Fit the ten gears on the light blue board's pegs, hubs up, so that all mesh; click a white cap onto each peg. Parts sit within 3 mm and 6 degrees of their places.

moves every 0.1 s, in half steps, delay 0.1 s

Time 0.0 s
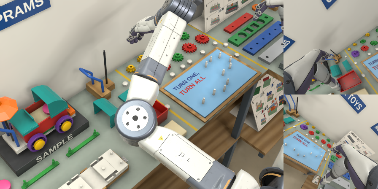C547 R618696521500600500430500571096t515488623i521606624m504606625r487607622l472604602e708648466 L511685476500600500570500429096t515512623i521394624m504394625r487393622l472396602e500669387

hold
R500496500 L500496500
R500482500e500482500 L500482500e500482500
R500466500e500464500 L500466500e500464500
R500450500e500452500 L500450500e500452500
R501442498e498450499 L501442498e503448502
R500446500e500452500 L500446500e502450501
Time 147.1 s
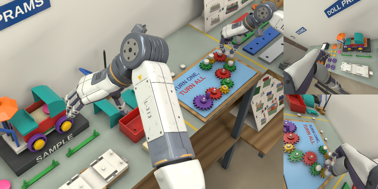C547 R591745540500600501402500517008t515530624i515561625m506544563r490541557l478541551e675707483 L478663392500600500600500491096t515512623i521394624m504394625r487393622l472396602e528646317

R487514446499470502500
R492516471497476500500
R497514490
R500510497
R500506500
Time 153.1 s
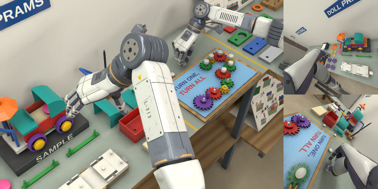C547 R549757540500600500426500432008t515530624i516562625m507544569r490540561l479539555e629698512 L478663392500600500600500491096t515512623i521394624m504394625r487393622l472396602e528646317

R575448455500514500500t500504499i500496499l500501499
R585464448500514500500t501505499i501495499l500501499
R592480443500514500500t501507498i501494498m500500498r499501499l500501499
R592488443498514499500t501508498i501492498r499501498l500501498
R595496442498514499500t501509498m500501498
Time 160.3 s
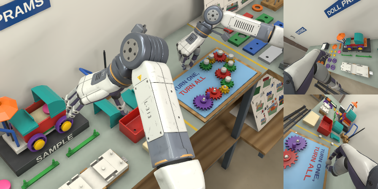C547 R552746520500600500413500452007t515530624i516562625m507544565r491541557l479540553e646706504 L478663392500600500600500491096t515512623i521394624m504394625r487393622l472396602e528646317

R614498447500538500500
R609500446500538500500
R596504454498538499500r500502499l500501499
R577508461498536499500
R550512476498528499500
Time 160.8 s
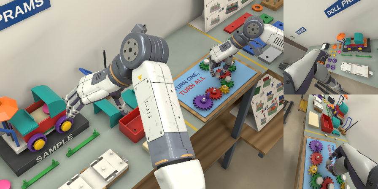C547 R579745508499600500401500483008t515530624i516562625m507545563r490542556l478541551e674713479 L478663392500600500600500491096t515512623i521394624m504394625r487393622l472396602e528646317

R526516487500520500500
R508514496500512500500
R501512498
hold
hold
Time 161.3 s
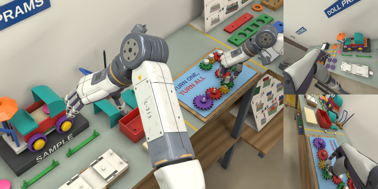C547 R586748504499600500400499499008t515530624i516562625m507545563r490543556l478542551e680714468 L478663392500600500600500491096t515512623i521394624m504394625r487393622l472396602e528646317

hold
R498504499
R498508499
R498518499
R500526500
R500528500
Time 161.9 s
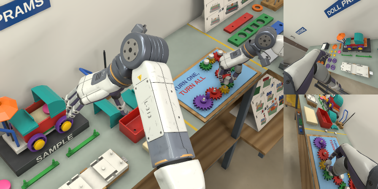C547 R586750504500600500400500499008t515530624i516562625m507545563r490543556l478542551e680715467 L478663392500600500600500491096t515512623i521394624m504394625r487393622l472396602e528646317

R500522500
R500516500
R500510500
hold
Rt502511497
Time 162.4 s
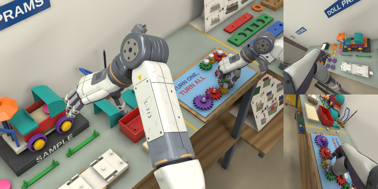C547 R586755504500600500400500499008t515530624i516562625m507545563r490543556l478542551e679716466 L478663392500600500600500491096t515512623i521394624m504394625r487393622l472396602e528646317

hold
hold
Rt501506499i501495499
Rt499500500i500499500
Rt500498500i500502500
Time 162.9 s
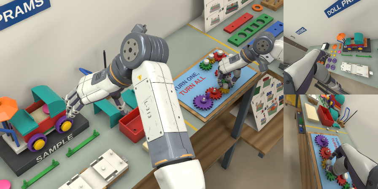C547 R586755504500600500400500499008t515530624i516562625m507545563r490543556l478542551e679716465 L478663392500600500600500491096t515512623i521394624m504394625r487393622l472396602e528646317

R500498500t500496500i500504500
R500488500t500495500i500506500m500500502r500499502l500499501
R497476500i500506500m500499506r500497503l501498505
R483468499500502500500i499503500m500498508r500499505l500499504
R463470499500504500500m500499507r500499503l501498504
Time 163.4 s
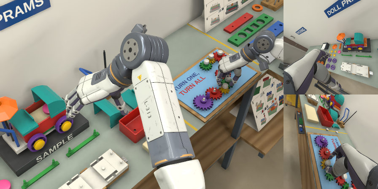C547 R586753504500600500400500499016t515525624i516568625m507545566r490542558l478540552e679716466 L478663392500600500600500491096t515512623i521394624m504394625r487393622l472396602e528646317

R432480499500506500500m499500505r500500502l500499504
R410492500498508499500r500500502l501499504
R398500500500510500500r500500502l500501503
R395500500500510500500m500500501r500500502l500500502
R396500499500510500500r500500502
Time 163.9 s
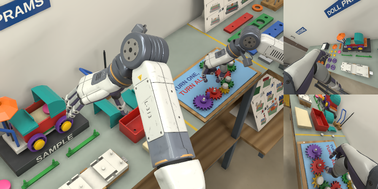C547 R569749504500600499400500504017t515524624i515570625m506543573r490541562l479539559e668719478 L478663392500600500600500491096t515512623i521394624m504394625r487393622l472396602e528646317

R399498499500508500500r500500502
R399500499502508501500r500500502
R398500500502508501500e403514532
R396500499500510500500r500499501
R396500499500510500500
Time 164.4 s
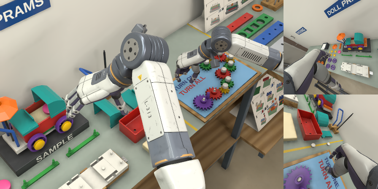C547 R544749504500600500401500512017t515524624i515570625m506543574r490541565l478539560e645723490 L478663392500600500600500491096t515512623i521394624m504394625r487393622l472396602e528646317

R399504499500510500500
R400510500502508501500
R412522499500508503500
R430532498500508503500
R458536498500508500500
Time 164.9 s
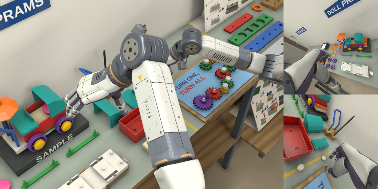C547 R519751504501600500402501520017t515524624i515570625m506543574r490540566l478539560e621725493 L478663392500600500600500491096t515512623i521394624m504394625r487393622l472396602e528646317

R483530499500506500500
R497520500
R500512500
hold
hold
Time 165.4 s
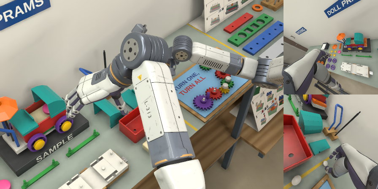C547 R513757503501600499403501524017t515524624i515570625m506543574r490540566l478539560e616727490 L478663392500600500600500491096t515512623i521394624m504394625r487393622l472396602e528646317

hold
R501514498502500501500
R502528497t500504500i500495500
R504534498
R502526501t500504500i500495500
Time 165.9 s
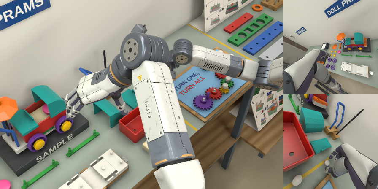C547 R513761503500600500403500524014t515526624i515567625m506543574r490540566l478539560e617728489 L478663392500600500600500491096t515512623i521394624m504394625r487393622l472396602e528646317

R500518500t500504500i500495500
Ri500495500
Rt500504500i501494500
R500502500t500502500i500496499
Rt501507498i501493497m500500498r500501498l501501498
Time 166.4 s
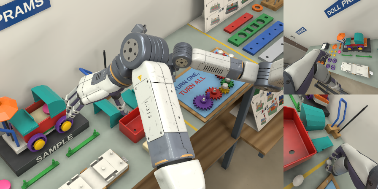C547 R514764503500600500403500524008t515529625i515562626m506543574r490540566l478539560e618729488 L478663392500600500600500491096t515512623i521394624m504394625r487393622l472396602e528646317

R499500502t501511497i502489496m500500497r500500497
R500490500i502490497m500500497r500500497l501501497
R502478501t501512497i501489497m500500497r500500497
R506460499m500500497r500500497l500500498
R516444500m500500497r500500497l500500498
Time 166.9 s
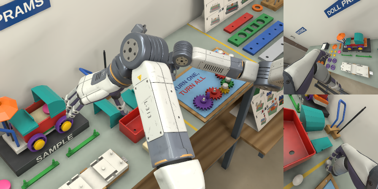C547 R514761503500600500403500524007t515530624i515561625m506544570r490540562l479540556e618728488 L478663392500600500600500491096t515512623i521394624m504394625r487393622l472396602e528646317

R538434497500502500500
R564434497m500500497r500500497l500501498e550490511
R586448495500502500500
R600462493500502500500m500500497r500501498l500501498
R609478492
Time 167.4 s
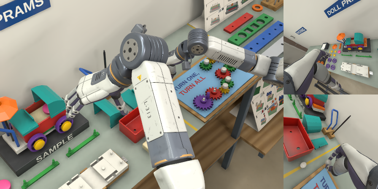C547 R527747502499600500403499525007t515530624i515561625m506544566r491540558l479541553e627726491 L478663392500600500600500491096t515512623i521394624m504394625r487393622l472396602e528646317

R610488493498502499500m500501497r499501499l500501498
R610498493
R610500493498502499500
R610502493501502498500r500501499
R607502494501502498500
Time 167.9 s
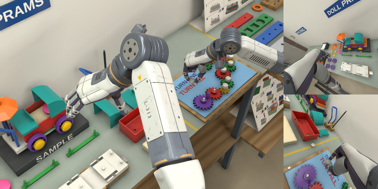C547 R555745501499600500404499527008t515530624i515561625m506545563r490541557l478542551e652724484 L478663392500600500600500491096t515512623i521394624m504394625r487393622l472396602e528646317

R597506493
R583508495498502499500
R555512498
R530516498500502500500
R510516500
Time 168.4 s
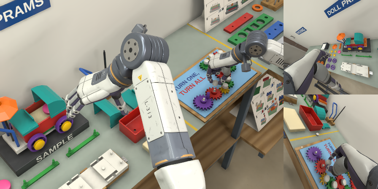C547 R575746499500600500404499528008t515530624i515561625m506545563r490542556l478542551e673720470 L478663392500600500600500491096t515512623i521394624m504394625r487393622l472396602e528646317

R503512500
hold
hold
hold
R497504500
R497508500
